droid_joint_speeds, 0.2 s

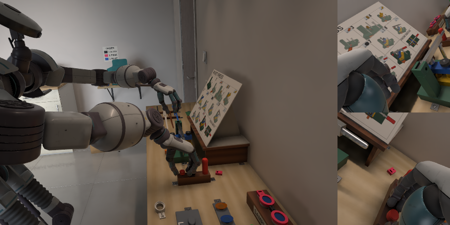R joints 113 59 -107 112 47 -56 70, 730 -258 57, -1 1 -100, 100 0 -1, 29, tips 21 34 153, 33 83 154, 9 84 154. L joints 85 60 -63 111 71 -42 9, 744 178 171, 21 -20 -96, -72 63 -29, 36, tips 21 -30 153, 33 -86 155, 9 -86 154. Torso joints 472. Base. Camera 623 -1092 580, 8 95 -31, 99 -10 -6

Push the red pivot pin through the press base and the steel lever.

[0.00, 0.00, 0.00, 0.00, 0.00, 0.00, 0.00, 0.72, 0.001, 0.007, 0.000, 0.000, 0.000, 0.000, 0.000, 0.000, 0.000, 0.00, 0.00, 0.00, 0.00, 0.00, 0.00, 0.00, 0.70, 0.000, 0.000, 0.000, 0.000, 0.000, 0.000, 0.000, 0.000, 0.000, 0.000, 0.000, 0.000, 0.00]
